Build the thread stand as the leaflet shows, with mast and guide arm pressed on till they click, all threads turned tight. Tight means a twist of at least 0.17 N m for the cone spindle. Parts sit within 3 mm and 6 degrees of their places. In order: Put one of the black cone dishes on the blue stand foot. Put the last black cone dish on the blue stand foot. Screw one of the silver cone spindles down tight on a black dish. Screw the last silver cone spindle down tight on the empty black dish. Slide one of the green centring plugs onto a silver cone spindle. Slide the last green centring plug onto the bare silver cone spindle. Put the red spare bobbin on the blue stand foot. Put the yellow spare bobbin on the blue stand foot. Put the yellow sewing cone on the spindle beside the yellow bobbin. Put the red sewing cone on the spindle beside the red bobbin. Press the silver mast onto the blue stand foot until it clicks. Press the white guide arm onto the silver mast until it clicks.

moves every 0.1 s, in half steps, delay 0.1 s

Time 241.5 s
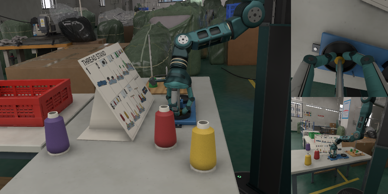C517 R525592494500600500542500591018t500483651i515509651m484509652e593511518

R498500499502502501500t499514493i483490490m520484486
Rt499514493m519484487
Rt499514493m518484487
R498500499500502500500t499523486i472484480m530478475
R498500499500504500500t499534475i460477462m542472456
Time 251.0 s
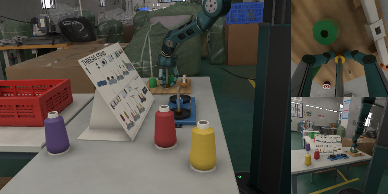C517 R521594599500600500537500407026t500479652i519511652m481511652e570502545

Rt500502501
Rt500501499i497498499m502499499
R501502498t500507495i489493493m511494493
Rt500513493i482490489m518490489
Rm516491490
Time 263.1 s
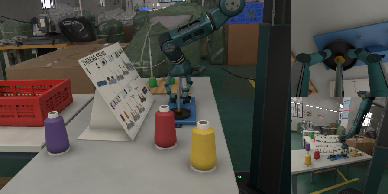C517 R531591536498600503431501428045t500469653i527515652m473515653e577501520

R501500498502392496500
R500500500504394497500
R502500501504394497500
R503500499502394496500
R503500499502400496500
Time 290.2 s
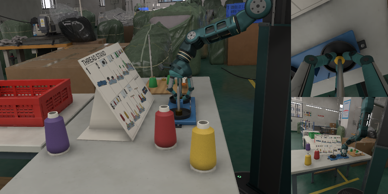C517 R531592536498600503589500545017t500484651i515508652m485508652e601504518

R502498501499536502500i458475457
R502500501499542502500i458475457
R502500501502546501500
R502500501501550503500
R502500501499548502500
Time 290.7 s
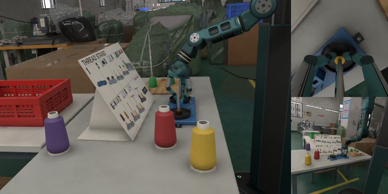C517 R531592536499600504599501511017t500484651i515509652m485508651e605504517

R502498501499532502500
hold
hold
hold
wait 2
R503498504
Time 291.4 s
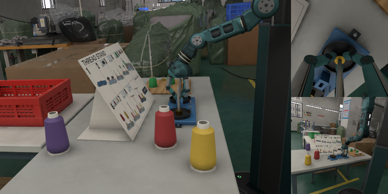C517 R531592536498600504600502494017t500483651i515509652m486508651e606504517

hold
hold
Rt500529481i465479470m535480471
Rt500511495i486492493m514492493
Rt500499500i500500501m500500501
Rt500499500i501500500m499500500
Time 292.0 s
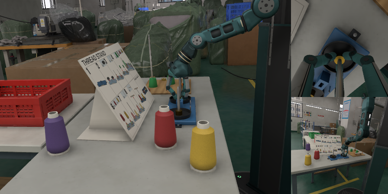C517 R531592536498600504600502494019t500482652i515509652m485509652e606504517

R502498501t500499499i501501499m499500499
Rt500499499i502501499m499501499
Rt500496499i505503499m496502499
Rt500495500i505503500m495503500
hold
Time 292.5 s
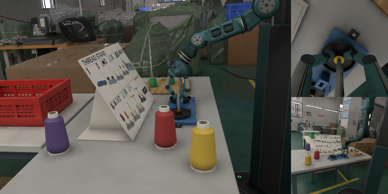C517 R531591536498600504600502493028t500477651i519511652m481511652e607504517

Rt500498501i502501501
hold
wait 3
R498502499
hold
hold
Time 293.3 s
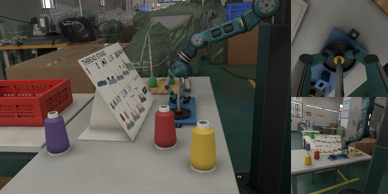C517 R531591536498600504600502493034t500474652i522513652m478513652e606504517

hold
R500484500
R500462500m500500501
R500436500
R500416500
R500404500
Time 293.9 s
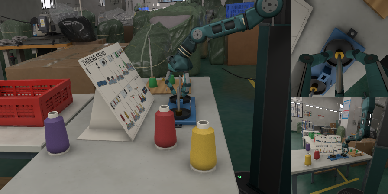C517 R531583536498600504600502493035t500474652i522513652m478513653e610503516

R498402504500500500500t500497500i502501500m498501499
R494418517503498508500t500492500i507504500m493504499
R488440534506496514500t500489500i510506500m490506500
R481470557510492521500
R471496577514490525500
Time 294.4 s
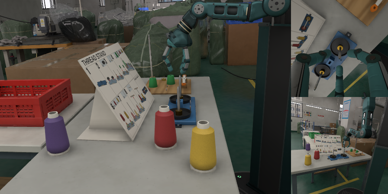C517 R530560540492599506599508494048t500467652i528516653m472516652e614503514

R465514588516490521500
R465524594517490515500
R465526594515490510500
R463522593513490504500
R462518595513490500500
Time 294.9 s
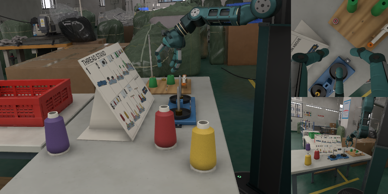C517 R520563564474595517597525506058t500463652i532519653m468519653e604504516

R462514595513490497500
R462508595507490495500
R462500595504490491500
R463490593499492488500
R466484586496492485500
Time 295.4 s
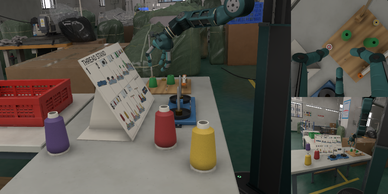C517 R509567590475594523596521517058t500463652i532519653m468519653e586502534

R474482565495494487500
R483484543495496491500
R493490519
R498496504
hold
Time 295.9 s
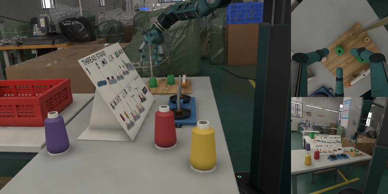C517 R503563606483597518597512521058t500463652i532519653m468519653e572493551

hold
R500502500
R500510500e500510500
R500526500e500526500
R501540498e497538501
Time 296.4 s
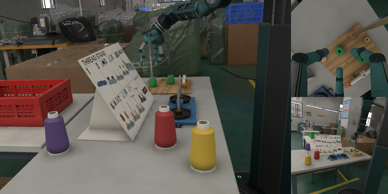C517 R503564606483597518597513521058t500463652i532519653m468519653e572494551

R500548500e496538503
R500546500e496538503
R500540500e497538501
R500536500501500498500e500538500
R500526500e501540498
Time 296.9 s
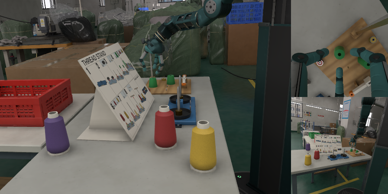C517 R503576605484597518597512521058t500463652i532519653m468519653e572504551

R500510500500500500500e504526497
hold
hold
hold
R500500500
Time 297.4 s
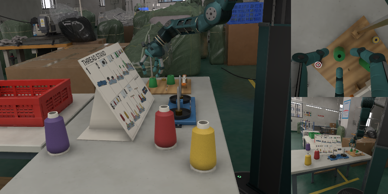C517 R504579605484597518597512521058t500463652i532519653m468519653e572509550

R500504500
R501514498
R501528498
R501538498
R500542500
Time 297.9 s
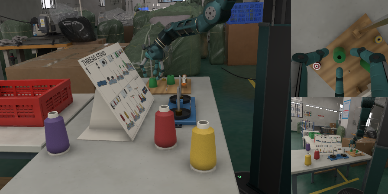C517 R504584605484597518597512521058t500463652i532519653m468519653e572509551

R498534499
R500522500
R500510500
hold
hold
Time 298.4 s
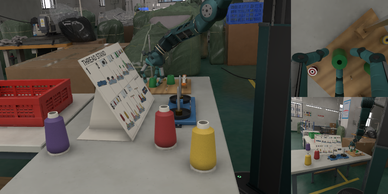C517 R504590605484597518597512521058t500463652i532519653m468519653e569506554

Rt500504500i496498500m504498500
Rt500509500i492495500m509495500
Rt500512500i489494500m511494500
Rt500502499i497499499m503498499
Rt500505498i493496497m507496497
Rt500509497i488493495m512493495
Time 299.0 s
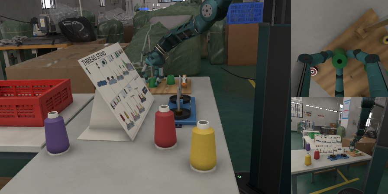C517 R504590605484597518597512521038t500473652i524514653m476514653e569506554

Rt500513497i486492495m514492495
hold
R500496500m512493495
R500482500t500510496
R500468500
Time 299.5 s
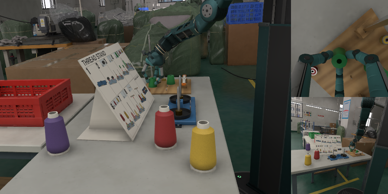C517 R504590605484597518597512521033t500475652i522512651m479512652e569507554

R501464498
R501468498
R500482500
hold
R500500500
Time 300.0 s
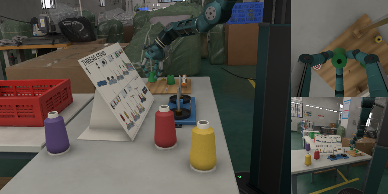C517 R504582605484597518597512521033t500475652i522512652m479512652e572509551

hold
hold
R503496481500496500500
R506492461500490500500
R509486433500482500500
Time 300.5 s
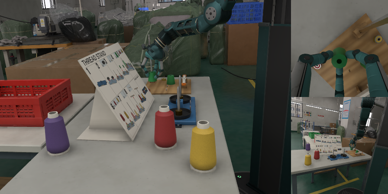C517 R504582604484597518597512522033t500475652i522512652m479512652e573510550

R511478410500476500500
R518476397500474500500
R518474395497472501500
R517472394497472501500
R516472396498472499500
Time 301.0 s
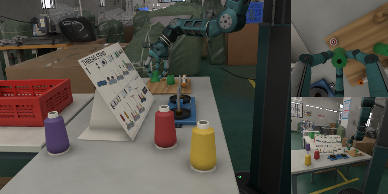C517 R508576580480597514590512543033t500475652i522512652m479512652e583517534

R518474397498472499500
R519474398497472501500
R520472396497472501500
R520472396498470499500
R520472396498470499500
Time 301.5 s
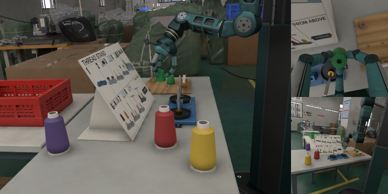C517 R513568551477597508575513565033t500475652i522512652m479512652e595520522

R519472398497472501500
R521472399497472501500
R522472397498472499500
R523474395498470499500
R522476397498470499500
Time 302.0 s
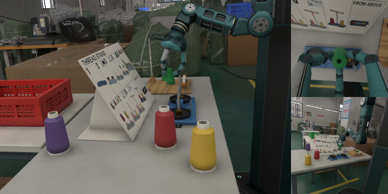C517 R519561522476597501555513583033t500475652i522512652m479512652e604520518

R523482400498472499500
R522490406497474501500
R517504430497480501500
R510514458498488499500
R504512482498494499500
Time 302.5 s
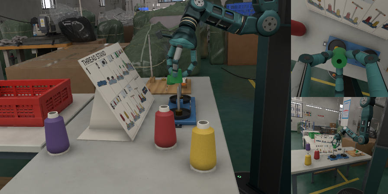C517 R525557497477597495533513594033t500475652i522512652m479512652e608520519

R500504496
hold
hold
R499506502
R499512502499500497500
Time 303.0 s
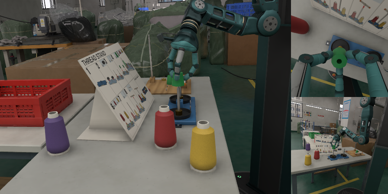C517 R525559494477597493530513594033t500475652i522512652m479512652e608520520

R502516501
R500520500
R500534500
R500548500
R500556500
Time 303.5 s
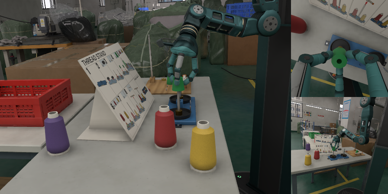C517 R525564494479597493530513594033t500475652i522512652m479512652e608520520

R500556500
R500556500
R500552500
R500538500t500511496i487494495m513494495
R500524500i487494495m513494495
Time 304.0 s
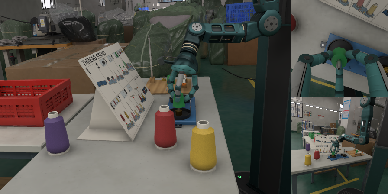C517 R525580494479597493531513594033t500475652i522512652m479512652e609520520

R500512500i487494495m513494495
Ri487494495m513494495
Ri487494495m513494495
Ri487494495m513494495
Rt500508497i490496497m510496496
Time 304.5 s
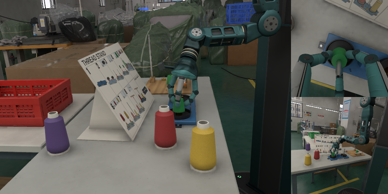C517 R526583494478597493530513594033t500475652i522512652m479512652e609520520

Rt500503499i497498499m503499499
R500500500t500499500i501500500m499500500
Rt500499500m499501500
R500500500t500498500i501501500m499501500
Rt500498500i502501500m498501500
Rt500495500i505503500m494503500
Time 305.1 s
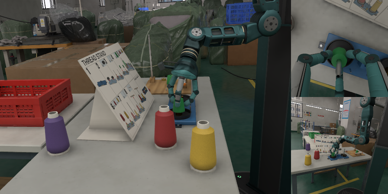C517 R526583494478597493530513594037t500472652i523513652m477513652e609520520

Rt500494500i506503500m494504500
hold
hold
R500480500
R500458500
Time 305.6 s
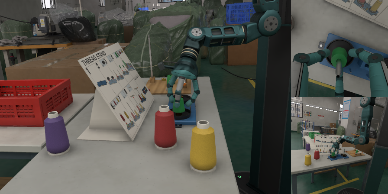C517 R526583494478597493530513594051t500466652i529517652m471517652e609520520

R500434500
R500414504t500497500i503502500m497502500
R501412521500504504500
R500422540497512510500
R503442566496520516500
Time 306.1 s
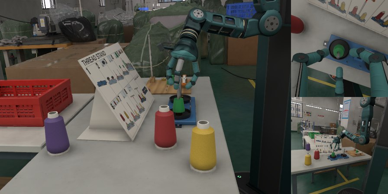C517 R525564496477597493531514594056t500463652i531518652m469518652e610520519

R503462589497524519500
R503482602502528519500
R503496606505532518500
R501504606506532514500
R501510606506532510500
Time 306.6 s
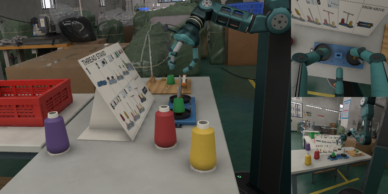C517 R526555520460592499549522584058t500463652i532519652m468519652e618518512

R502516604507532508500
R500520603506532505500
R499522605506532501500
R501524606504532500500
R502526604504532500500
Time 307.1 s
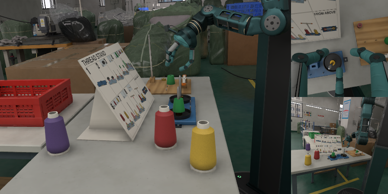C517 R526559549456589516571522567058t500463652i532519652m468519652e612519508

R501528601503530499500
R501528601501530498500
R500528603497530496500
R501532601494530495500
R501534601492532494500
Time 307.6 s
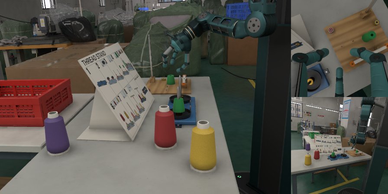C517 R527566578464589528587521544058t500463652i532519652m468519652e602520517

R499534600490532493500
R500532598487530489500
R501532592486528488500
R501530583486524488500
R500524563487518489500
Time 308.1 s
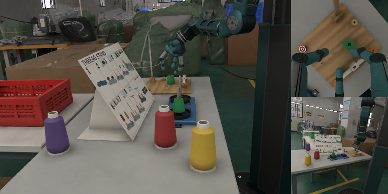C517 R527576605480595525597517515058t500463652i532519652m468519652e590518537

R501514538492512494500
R501506516497508496500
R500502504
R501500498500500500500
hold
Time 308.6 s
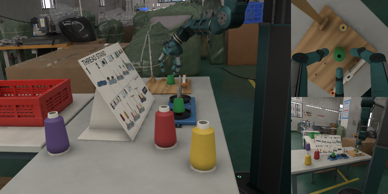C517 R527580615488597521599512503058t500463652i532519652m468519652e584514547

R500500500
R500502500
R498512499
R499526497
R499536497
